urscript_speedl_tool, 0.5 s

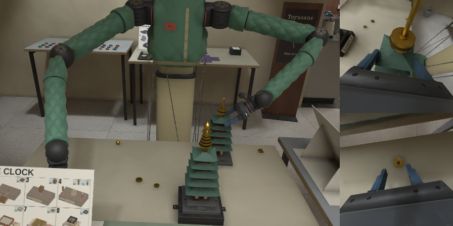R -415 822 858, 2 96 -27, -100 0 -7, 52. L 301 652 1274, -81 58 4, 5 0 100, 92. Base. Camera 889, 1 44 90, 100 -3 0

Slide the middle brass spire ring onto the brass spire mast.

speedl(in_tool([0.007, 0.013, 0.040, 0.01, 0.00, 0.02]), a=5) # right
rq_move(134) # right
speedl(in_tool([0.000, 0.000, 0.000, 0.00, 0.00, 0.00]), a=5) # left
rq_move(53) # left
set_base([0.000, 0.000, -0.002])
